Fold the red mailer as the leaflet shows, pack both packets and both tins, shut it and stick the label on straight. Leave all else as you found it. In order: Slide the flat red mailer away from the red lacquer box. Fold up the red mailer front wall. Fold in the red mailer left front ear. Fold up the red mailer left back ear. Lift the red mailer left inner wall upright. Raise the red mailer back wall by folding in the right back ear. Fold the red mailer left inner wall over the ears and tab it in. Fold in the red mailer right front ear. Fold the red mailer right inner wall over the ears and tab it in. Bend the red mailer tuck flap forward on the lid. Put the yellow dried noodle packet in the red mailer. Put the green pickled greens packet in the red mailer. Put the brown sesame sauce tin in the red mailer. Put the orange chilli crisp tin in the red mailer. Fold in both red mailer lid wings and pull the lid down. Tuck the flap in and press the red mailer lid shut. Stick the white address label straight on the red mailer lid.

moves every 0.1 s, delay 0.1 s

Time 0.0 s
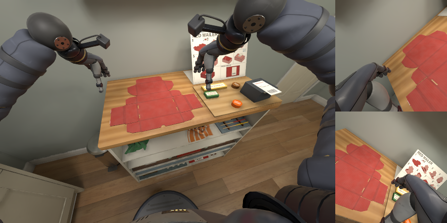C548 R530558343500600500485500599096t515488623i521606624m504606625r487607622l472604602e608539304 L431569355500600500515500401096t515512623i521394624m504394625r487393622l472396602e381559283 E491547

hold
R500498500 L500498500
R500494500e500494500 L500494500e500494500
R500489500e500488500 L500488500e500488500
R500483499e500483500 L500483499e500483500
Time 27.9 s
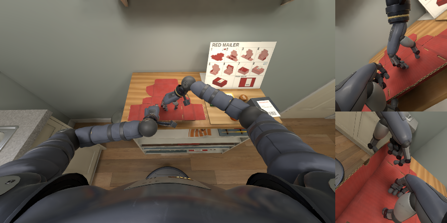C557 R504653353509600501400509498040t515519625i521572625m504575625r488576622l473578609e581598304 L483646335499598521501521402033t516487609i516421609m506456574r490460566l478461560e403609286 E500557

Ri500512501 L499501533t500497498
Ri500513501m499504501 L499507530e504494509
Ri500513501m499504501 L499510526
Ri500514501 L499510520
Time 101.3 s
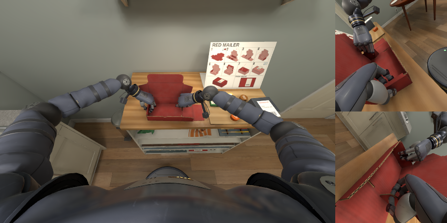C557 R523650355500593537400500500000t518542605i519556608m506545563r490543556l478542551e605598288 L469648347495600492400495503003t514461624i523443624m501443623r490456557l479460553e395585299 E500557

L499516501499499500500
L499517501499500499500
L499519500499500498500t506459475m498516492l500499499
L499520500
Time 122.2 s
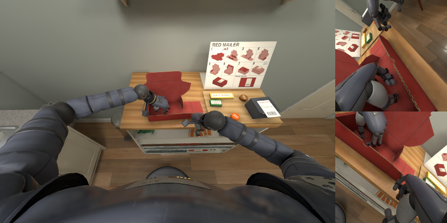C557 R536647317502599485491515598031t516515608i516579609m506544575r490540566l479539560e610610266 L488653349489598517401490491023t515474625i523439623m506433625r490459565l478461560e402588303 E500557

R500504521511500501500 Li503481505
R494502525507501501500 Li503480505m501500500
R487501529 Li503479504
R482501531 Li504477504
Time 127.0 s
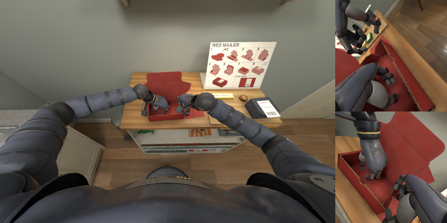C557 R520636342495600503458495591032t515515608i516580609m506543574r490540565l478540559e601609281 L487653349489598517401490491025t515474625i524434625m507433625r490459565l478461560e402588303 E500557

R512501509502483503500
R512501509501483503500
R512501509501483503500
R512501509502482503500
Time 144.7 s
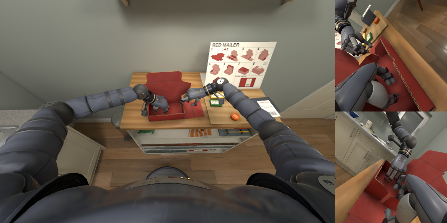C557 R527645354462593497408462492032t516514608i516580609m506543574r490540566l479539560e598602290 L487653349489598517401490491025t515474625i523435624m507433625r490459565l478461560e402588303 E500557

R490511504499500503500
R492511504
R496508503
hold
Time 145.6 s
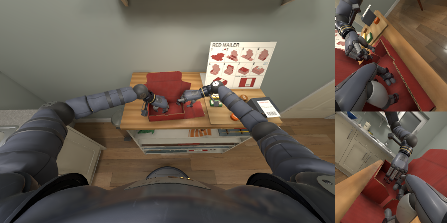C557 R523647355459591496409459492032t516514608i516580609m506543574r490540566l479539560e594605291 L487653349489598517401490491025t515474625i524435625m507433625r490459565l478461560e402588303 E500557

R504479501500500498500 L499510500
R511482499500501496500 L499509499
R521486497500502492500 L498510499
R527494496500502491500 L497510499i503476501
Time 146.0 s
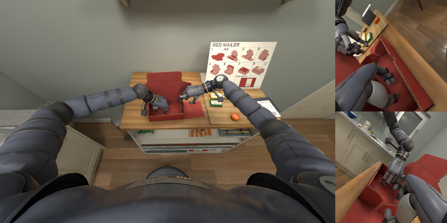C557 R526638354464593497407464493032t516514608i516580609m506543574r490540566l479539560e599601291 L487652349488598516401489491026t515474625i524432626m507433625r490459565l478461560e402587302 E500557

R527504496500502492500 L494510499i502477501
R524515499500501495500 L491511499
R520524501 L488511500i502482500e494498497
R518529503 L487512500i502486500
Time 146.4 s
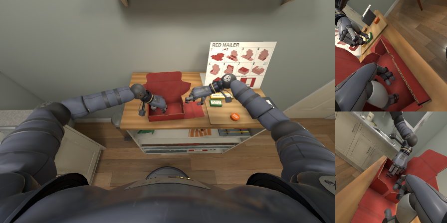C557 R537641352474596499404474494032t516514608i516580609m506543574r490540566l479539560e606598288 L484652349489598517401490491030t515474625i524424627m507433625r490459565l478461560e400587301 E500557

R517530504 L488512500i502492500
R513524502 L489512500i501498500
R506511502 L491512500i500504500
L492514500i500509500
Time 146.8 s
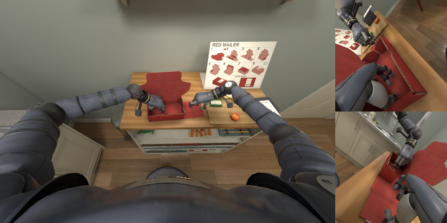C557 R544652352473596498404473495032t516514608i516580609m506543574r490540566l479539560e605600285 L481652349490598517401491491035t515473625i525413627m507433625r490459565l478461560e396586299 E500557

L492516500t502486496i498499499m499507498l500499499
L492518500t504470488i498510499m499514494r500500497l501499498
R498502502 L492519500t506459478i497520498m499520490l501499497
L492518501t504472484i498522498m499514493r500500497
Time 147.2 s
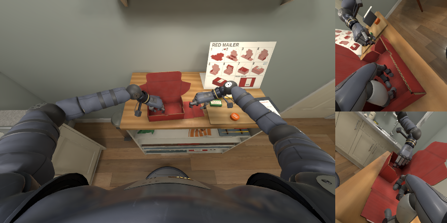C557 R544651353473596499404473494032t516514608i516580609m506543574r490540566l479539560e604601286 L481653349491598517401493491010t517453618i524413625m506443621r490459564l479460558e396586300 E500557

R500502502 Lt501491495m500505498r500500497l501500498
Lt498510508i499517499m500497503r500500497l500500498
Lt495537517i502511501m501481509r500499503l500500502
Li502505503
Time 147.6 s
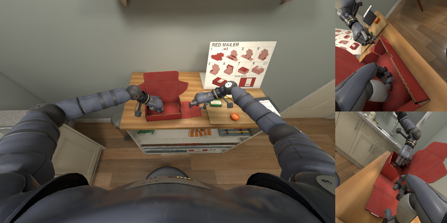C557 R543652352473596498404473494032t516514608i516580609m506543574r490540566l479539560e604601285 L480653349490598517401492491000t519439611i521433623m506450619r490459561l479460555e396587299 E500557

Lt496528510l500500503
Lt499512503i502496504r500500502l500500502
R498500501 Li503494504r500501501
Li503491504l500501501
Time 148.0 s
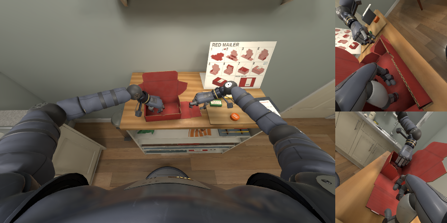C557 R543652352473596498404473494032t516514608i516580609m506543574r490540566l479539560e604601286 L480653349489598517401490491021t515473625i523441624m506433625r490459565l479460559e396586299 E500557

Li503489504r500501501
Li503488503
Li503487503
R500502503 L494516498i503485502
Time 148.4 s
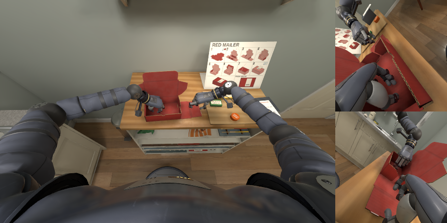C557 R543651352473596499404473494032t516514608i516580609m506543574r490540566l479539560e605601286 L480653349489598517401490491022t515474625i523440625m506433626r490460566l478461560e397586300 E500557

R503505506500498499500 L495516498i503484502
R505508509500497500500 L497516498i503483503
R504510507499498500500 L498515498i503482503
R502510504 L499515498i503481504
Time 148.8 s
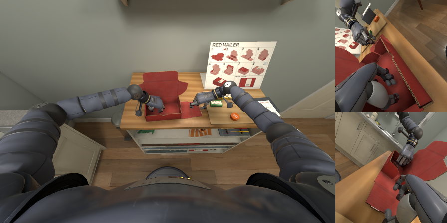C557 R545654354474596498404474492032t516514608i516580609m506543574r490540566l479539560e603601287 L481653349489598517401490491022t515474625i523440624m506433626r490460566l478461560e397586300 E500557

R500509502 Li503479504
R500508501 Li503477504
Li504475504m500499500
R500503502 Li504473504
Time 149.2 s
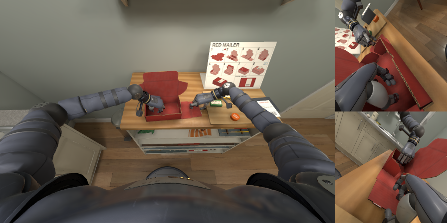C557 R545656354474597497404474492032t515514608i516580609m506543574r490540566l479539560e601602288 L481653349488598517401490491022t515474625i523440623m506433625r490460566l478461560e398587300 E500557

R499503502 Li504472504
R497503502t500500501 Li504471504
R496503501e501498501 Li504469504
R494503501 Li505468503
R494501501 Li505466503
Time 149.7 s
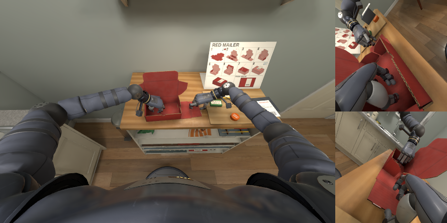C557 R545656355475597498404475492033t515514608i516580609m506543574r490540566l479539560e601601289 L481653349488598517401489491023t515474625i523440623m506432625r490460566l478461560e398586300 E500557

R495498501 Li505465503
R495495501 Li505464502
R495493502t501503499
R494492502 Li505463502
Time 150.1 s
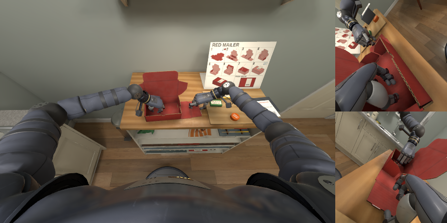C557 R544655354475597498404475492034t515512610i516580609m506543574r490540566l479539560e602600288 L480653349488598517401489491023t515474625i523439624m506432625r490460566l478461560e397586300 E500557

R493491501t500505498 L500515498i505462502
R491490501
R489489501500499501500t500506497 Li505462501
R488489500
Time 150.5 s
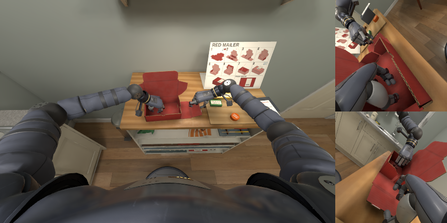C557 R543651354475597498404475492035t516512609i516580609m506543574r490540566l479539560e603599289 L480653349488598517401489491023t515474625i523438624m506432625r490460566l478461560e397586300 E500557

R486491500t500507497
R484493500
R483494500t499505499
R483497500
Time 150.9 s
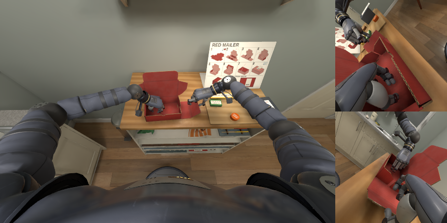C557 R540645354475597499404475491030t516516607i516580609m506543574r490540566l479539560e604598289 L480653350488598517401489491024t515474625i523437623m506432625r490460566l478461560e397586300 E500557

R484499500
R482501501499500503500t499501501
R481503503498500505500t499500501
R480506504498500506500t499498502
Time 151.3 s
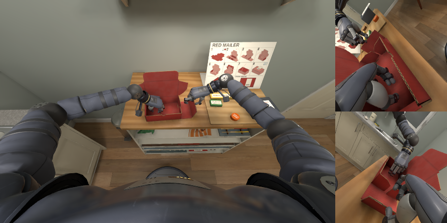C557 R534642354474596498404474491028t516518606i516580609m506543574r490540566l479539560e603598290 L480653350488598517401489491024t515474625i523436623m506432625r490460566l478461560e398586301 E500557

R481510504499500507500t498496502
R482512504499500507500t498495502 Li506465502
R483510504499500506500t499497501
R485509504500500505500t499498501
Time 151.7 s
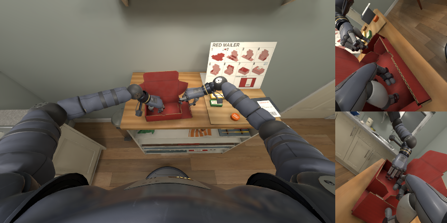C557 R525644354465594497407465492031t515516608i516580609m506543574r490540566l479539560e598602291 L480653349488598517401489491024t515474625i523436623m506432625r490460566l478461560e398586300 E500557

R487510503500500505500
R489511503e492504503
R492511504
R496507504
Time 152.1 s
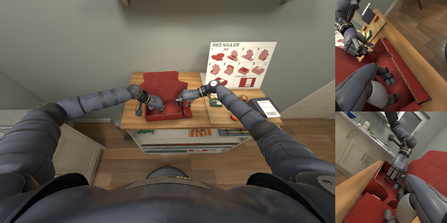C557 R519647354460591497409460492033t515513609i516580609m506543574r490540566l479539560e593605292 L480653350488598517401489491024t515474625i523436623m506432625r490460566l478461560e398586300 E500557

Rt501500500 Li505465502
Rt501501500
hold
hold
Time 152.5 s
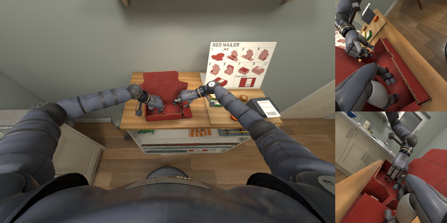C557 R517648355460591497409460492033t515514609i516580609m506543574r490540566l479539560e592605292 L480653349488598517401489491024t515474625i523436623m506432625r490460566l478461560e398586300 E500557

Rt501500499
R501503502
R502503503 Li504464502
R502503503t501500500
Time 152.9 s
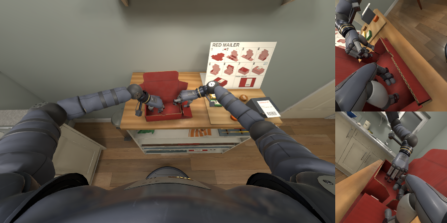C557 R518649355460591497409460492032t515514608i516580609m506543574r490540566l479539560e592605292 L480653349488598517401489491024t515474625i523436623m506432625r490460566l478461560e398586300 E500557

hold
hold
R509502502500500496500t501505499i501495499 Li505464501
R517501502500500492500
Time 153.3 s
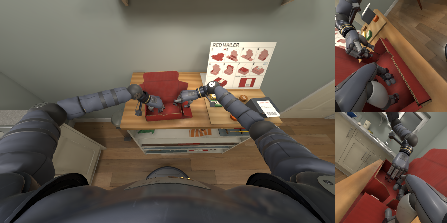C557 R518649355460592497409460492031t516515607i516579609m506543574r490540566l479539560e592605293 L480653349488598517401489491024t515474625i523436624m506432625r490460566l478461560e398586300 E500557

R520500503500500490500
R519500503500500490500t500504500i500495500
R519500502501500490500i500495500
R519501502501500490500t500498500i501495500
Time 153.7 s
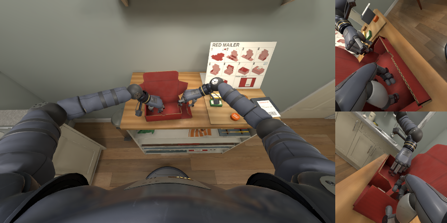C557 R527648355475597498404475491022t516521607i517573608m506543574r490540566l479539560e597601293 L480653349488598517401489491024t515474625i523437623m506432625r490460566l478461560e398586300 E500557

R519500503500500490500i501495500
R518501502500500491500i501495500
R512501502500500495500i500495500
Ri500495500
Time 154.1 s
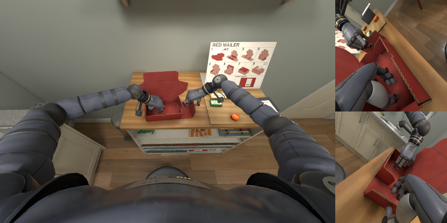C557 R535648355489599499401489491021t516518606i518566608m506543574r490540566l479539560e601597293 L480653349488598517401489491024t515474625i523436623m506432625r490460566l478461560e398586300 E500557

Ri500495500 Li506464502
Ri501495500
Ri501494500
R501502503i501494500 Li505464501
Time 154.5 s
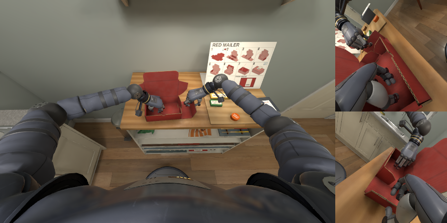C557 R535648355489599499401489491019t516518606i518561608m506543574r490540566l479539560e601597293 L480653349488598517401490491024t515474625i523436624m506432625r490460566l478461560e398586300 E500557

Ri501494500
Ri501494499
Rt500501500i500499499
Rt500511498i501492495m500500499r500500499l500500499
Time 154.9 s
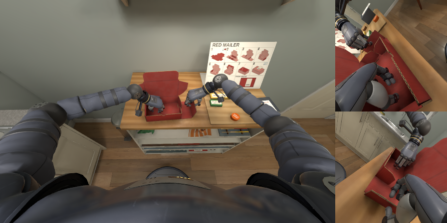C557 R535648355489599499401489491015t516518606i519553608m506543574r490540566l479539560e601597293 L480653349488598517401489491024t515474625i523436623m506432625r490460566l478461560e398586300 E500557

Rt500503500i500498500m500500501r500500501l500500499
Rt501504500l500501500
Rt501506498i501496498m500501500r500500499l500500499
R501501502500500499500t502517494i503486490m500500497r500500497l500500498
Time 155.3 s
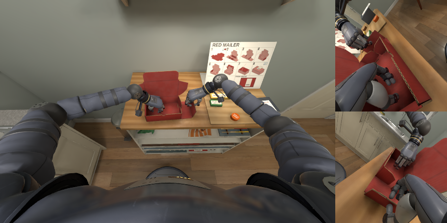C557 R535648355489599499401489491008t517524606i520551607m506543574r490540566l479539559e601597293 L480653349488598517401489491024t515474625i523436623m506432625r490460566l478461560e398586300 E500557

R499498502500500497500t503524489i505480483
R498495502500500496500t502519491i503485488m500500497r500500497l501500497
R496493502500500494500t503523487i504481483m500500497r500500497
R494492502500500493500i505480482m500500497l501501498
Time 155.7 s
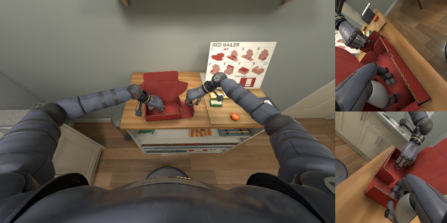C557 R535646355494600499401494491000t517533607i520547606m506543571r490540562l479539556e601596294 L480653349488598517401489491024t515474625i523436623m506432625r490460566l478461560e398586300 E500557

R492490502501500493500i505479480m500500497r500500497l500501498
R491489502501499492500t504521484i506479479m500500497l500500498e496488511
R488488502500499490500i506479478m500500497r500500497l500500498
R486488502500500490500
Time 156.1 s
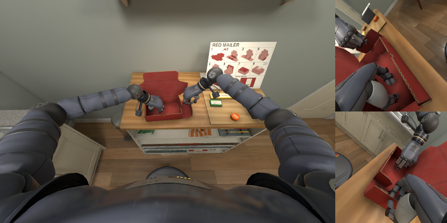C557 R531641354507600501401507491000t517534608i520547608m506543567r491540559l479540554e600592297 L480653349488598517401489491024t515474625i523436623m506432625r490460566l478461560e398586300 E500557

R483489501501500489500m500500497r499501498l500501498
R481490501501500489500 Li504464502
R480493501501500489500
R479495501500500489500t503520484i506478477m500501499r500501499l500501499
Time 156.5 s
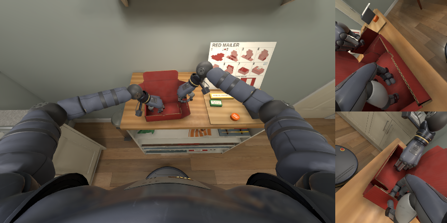C557 R525636354524597502403524492000t517534608i520548608m506543564r490541557l479541552e594588304 L480653349488598517401489491024t515474625i523437623m506432625r490460566l478461560e398586300 E500557

R477497501500499489500 Li505464502
R477499501500499489500
R477501501500500489500m500501500r500502499
R480504501500500490500
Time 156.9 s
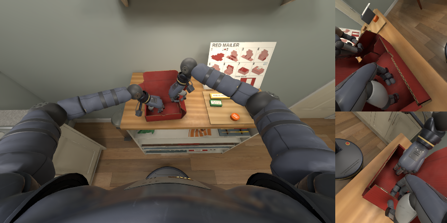C557 R516634353541591504409542492000t517534608i520548608m506544563r490542556l478542551e583584311 L480653350488598517401489491024t515474625i523436623m506432625r490460566l478461560e398586300 E500557

R488504502500499494500
R498504503500499500500
R512503504499500507500 Li506465501
R523503505498500512500
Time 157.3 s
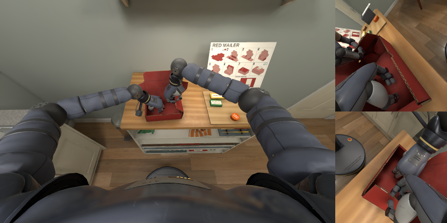C557 R512634353547588505412547493000t517534608i520548608m506545563r490543556l478542551e576583314 L481653350488598517401490491025t515474625i523436624m506432625r490460566l478461560e398586300 E500557

R527506506497499514500
R525507505498499514500
R519507505498500511500
R513507504498500507500
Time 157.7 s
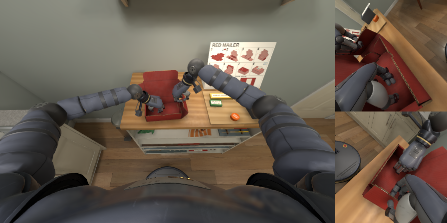C557 R522635354530595503405530492000t517534608i520548608m506545563r490543556l478542551e588586308 L480653350488598517401489491024t515474625i523437623m506432625r490460566l478461560e397586300 E500557

R507506503499500504500
R502504503
hold
hold
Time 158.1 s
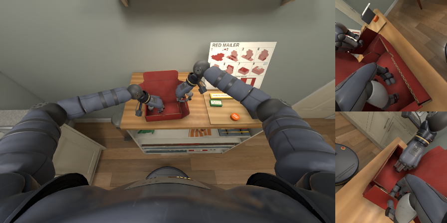C557 R524635354526597503404526492000t517534608i520548608m506545563r490543556l478542551e592587305 L480653350488598517401489491024t515474625i523436623m506432625r490460566l478461560e398586300 E500557

Rt503520485i505481481 Li505465502
Rt502515492i503483488m500499503
Rt502502508i499503511m499496520r500499502l500500501
Rt500476518i500536520m498515550l501499502
Rt495463515i500552516m499548558r500498505l501498505
Rt499459506i504547504m499557539r500498508l501498506
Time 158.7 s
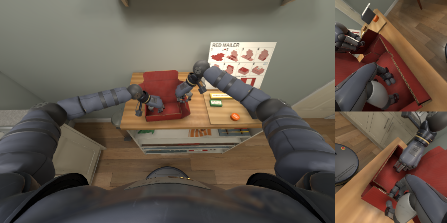C557 R524636354526597503404526492003t518530617i518556621m506541587r490542557l478541552e592588305 L480653349488598517401489491024t515474625i523436623m506432625r490460566l478461560e398586300 E500557

Rt499475498i505525496m502541512l500498505
Rt501488497i504511497m502520500l500500504
Ri502506498m501512499r500500502l500500502
Li504465502
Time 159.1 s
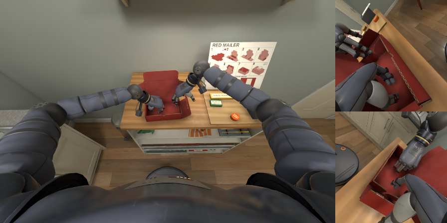C557 R524636354525597502404526492095t515490623i523602626m506598625r490540565l479539558e592588305 L480653349488598517401490491024t515474625i523436623m506432625r490460566l478461560e398586300 E500557

hold
hold
R501491501t500512501i500490501m500492500
R502480501t500518501i500484501m500487500e504489504 Li505465502
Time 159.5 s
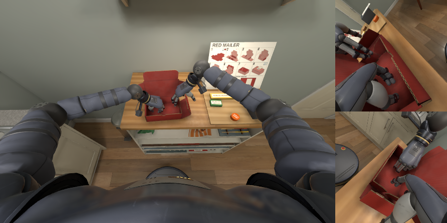C557 R524636354525597502404526492096t515488623i524606624m506606625r490540566l479539559e592588305 L480653349488598517401489491024t515474625i523436623m506432625r490460566l478461560e398586300 E500557

R503476500499500502500t500516501i500486500m500487500e506488503
R503479500500499504500t500514500i500488500m500487500
R506483500501499508500t500514500i500487500m500488500
R509487499501500512500t500513500i500487500m500488500
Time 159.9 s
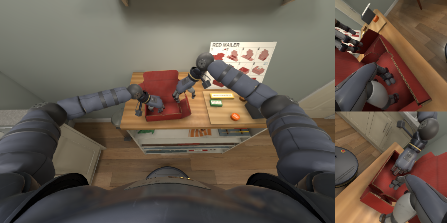C557 R524626353523597503403523491068t515507624i524588625m506591625r490540566l479539559e595583306 L480653349488598517401490491024t515474625i523436623m506432625r490460566l478461560e398586300 E500557

R510491498501500515500t500504500i500494500m500488500
R512494499502500517500t500502500i500495500m500495500
R514496500501500517500t500502500m500495500
R515500500500499517500t500499500i500500501m501500500
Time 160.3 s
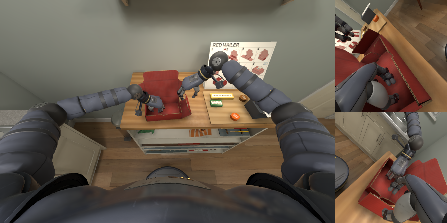C557 R527620351501600506400502491045t515517624i524577625m506577625r490540566l479539559e604586298 L480653349488598517401490491024t515474625i523436623m506432625r490460566l478461560e398586300 E500557

R518505502500499517500t500509499i500496499m500495499r500500499l500500499
R521509504499500517500t500502500i500499500m500499500r499500500l500500501
R522512505498501518500t500508499i500494499m500496499r500500499l501500500 Li505466502
R523514504498500518500t500497501i500501501m500501501r500500501
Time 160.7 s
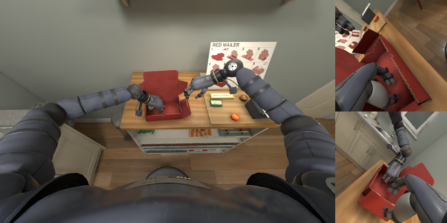C557 R534621351475597506403476491036t515522624i524573625m506573625r490540565l478539559e610591289 L480653349488598517401490491024t515474625i523436623m506432625r490460566l478461560e398586300 E500557

R520516504498500517500i500501500
R516519504498500517500
R511522504498500517500e492516493
R508525504498500517500e488517496
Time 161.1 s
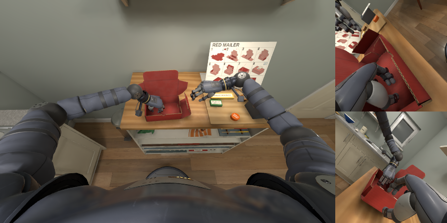C557 R541627351450587504413451492039t515520625i524573625m506574625r490540566l479539559e611598282 L480653349488598517401489491024t515474625i523436623m506432625r490460566l478461560e398586300 E500557

R506527503498500517500e484519499
R502527502498500516500
R490520501499500509500
R478513501500500503500
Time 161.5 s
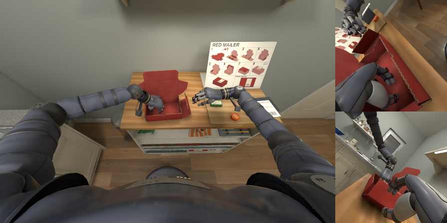C557 R542637352429571502429430494039t515520625i524574625m506574625r490540566l479539559e604606281 L480653349488598517401489491024t515474625i523436623m506432625r490460566l478461560e398586300 E500557

R474508500
R474506500
R477503500
R478501500
